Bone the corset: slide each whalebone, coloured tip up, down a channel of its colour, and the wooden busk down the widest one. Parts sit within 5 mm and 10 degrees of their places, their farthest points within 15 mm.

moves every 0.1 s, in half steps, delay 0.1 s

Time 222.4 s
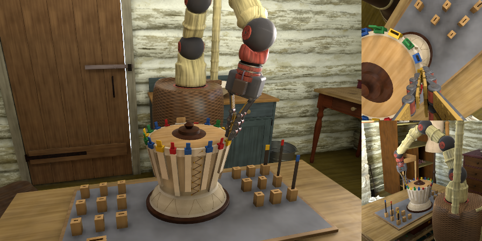C518 R539564420482598508581519444002e531432497

hold
R497500504500500500511
hold
R499498504
hold
R500496502
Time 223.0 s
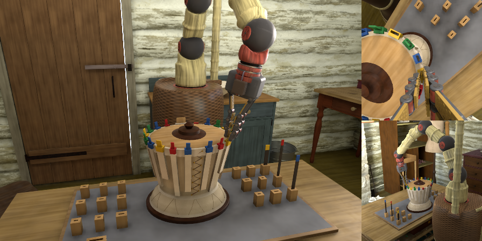C518 R539564421482598508581519444011e531432497

R500492502500500500508
R502480500
R504466499
R508456499
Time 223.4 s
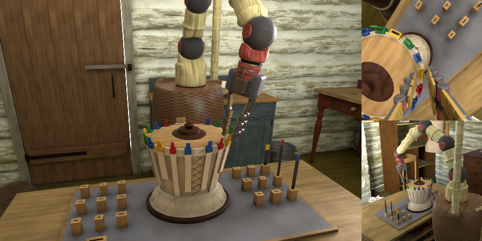C518 R539562420482598508581519444023e531431497

R512456502498502500500
R525468506498508498500
R545486512496516497500
R572502519494526497500
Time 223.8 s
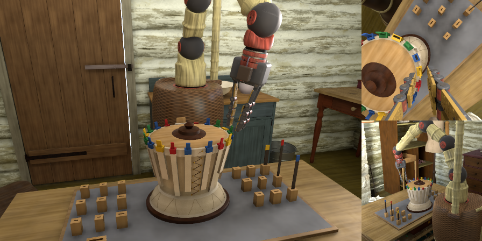C518 R543555421484598507579518441022e531428500

R595508525491532494500
R605520529491536492500
R602530530491538492500
R600540530491538492500
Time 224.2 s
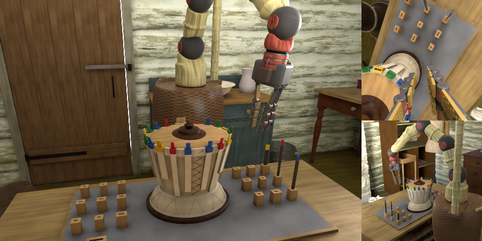C518 R562558425488599505564511424023e538428502

R599540528492538490500
R599542528494538489500
R597540525494538489500
R591540524495536491500
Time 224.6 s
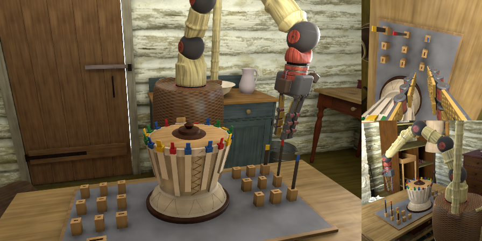C518 R584567430495600502541504409022e547432503

R580538520495532491500
R550536515497520493500
R521532508499510496500
R502516502
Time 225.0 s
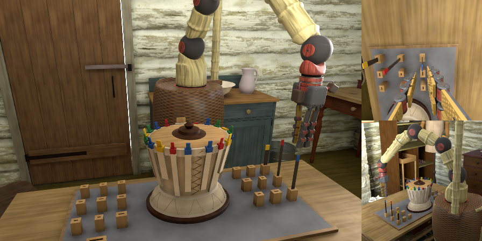C518 R598576434499600500523501403022e555438502

R496504499
hold
Re506502489
hold
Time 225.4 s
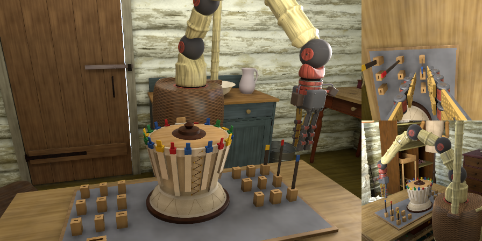C518 R598577434500600500522500403022e556439501

hold
R500504502500500500491
R502512500
R504526501
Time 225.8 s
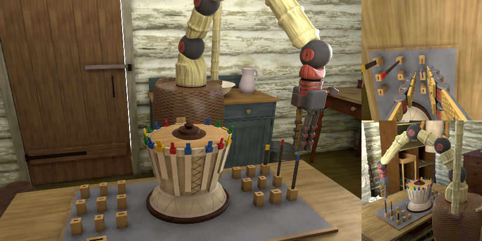C518 R599578434500600500522500403023e556439501

R504536501
R502536502
R500524500498500498481
R498512502
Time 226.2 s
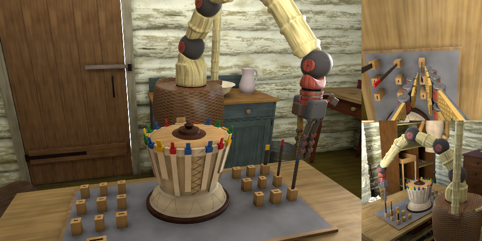C518 R600586434500600500522501403012e559443499

R496504501
R496498501500500500500
hold
hold
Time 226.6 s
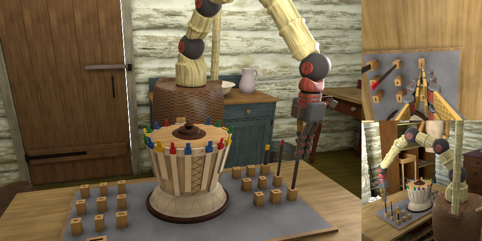C518 R600587434500600500522500403002e559445498

hold
hold
R496492501
R498478502
R498460502
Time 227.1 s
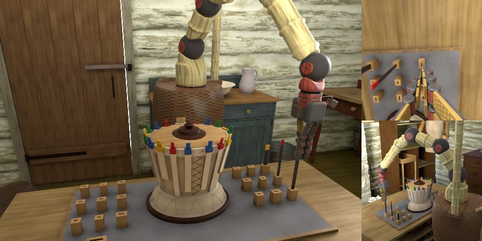C518 R600587434500600500522500403001e559444498

R498446502
R496436501
R490424500500496500500
R482416499502490502500
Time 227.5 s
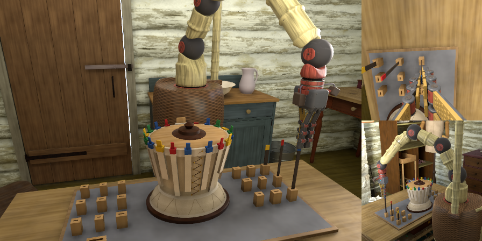C518 R599574434500600500523499403001e556437503

R466416498501480504500
R452422496501470506500
R444426496503464507500
R440424495503462509500
